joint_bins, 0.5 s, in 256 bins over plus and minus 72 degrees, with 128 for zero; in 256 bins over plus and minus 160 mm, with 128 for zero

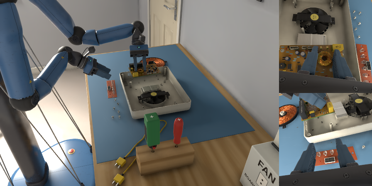R joints -62 -13 115 -50 -78 -113, 390 8 94, 82 -6 -57, -8 -100 0, 46. L joints -8 25 75 44 -98 96, 557 -9 104, -11 -68 -72, -99 16 0, 35. Torso joints 715. Base. Camera 322 -1040 690, 18 80 -57, 97 -24 -3

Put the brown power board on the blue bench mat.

128 128 128 128 128 128 126 147 100 169 129 123 140 0 128 128 128 128
